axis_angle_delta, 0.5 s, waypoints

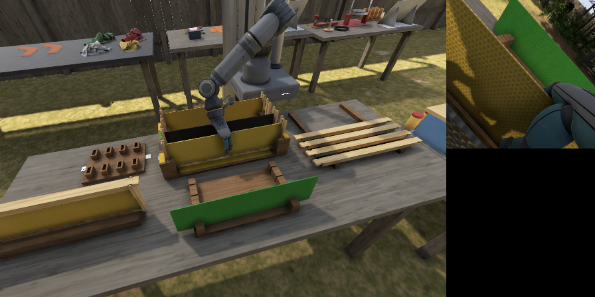R 421 -250 89, -3 5 -100, 100 8 -2, 24, tips 13 21 105, 18 57 106, 4 57 106. Base. Camera 971 -385 613, -71 16 -69, 25 97 -3

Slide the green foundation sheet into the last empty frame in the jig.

position: 1.3 0.0 9.3; rotation: -0.17 -0.99 0.00 0.5; gripper: 2.4; thumb: 0.0 0.0 0.0; index: 0.0 0.0 0.0; middle: 0.0 0.0 0.0
base: 0.0 0.0 0.0
